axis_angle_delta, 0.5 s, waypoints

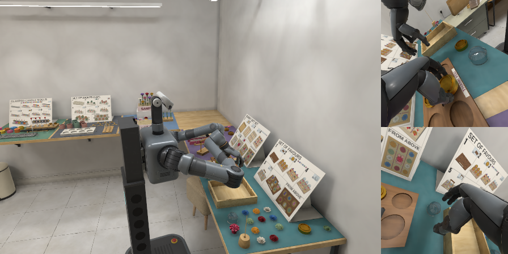R 513 -59 105, 1 -1 -100, 85 -52 2, 68, tips 17 4 123, 27 89 125, 6 89 124, -13 41 67. L 511 128 50, -1 0 -100, 16 99 0, 48, tips 16 -14 123, 27 -80 125, 6 -78 125, -13 -42 56. Base. Camera -199 -1238 871, 32 88 -35, 94 -34 -1

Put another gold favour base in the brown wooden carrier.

right position: -0.8 -9.0 0.8; rotation: -0.01 0.02 -1.00 21.9; gripper: 6.8; thumb: 0.0 0.0 0.0; index: 0.0 0.0 0.0; middle: 0.0 0.0 0.0; ring: 0.0 0.0 0.0
left position: 0.3 -0.3 -0.3; rotation: -0.77 -0.32 -0.55 0.4; gripper: 3.3; thumb: 0.1 -1.4 -0.2; index: -0.1 0.8 -0.1; middle: 0.0 0.6 -0.2; ring: 0.0 0.0 0.0
base: 0.0 0.0 0.0
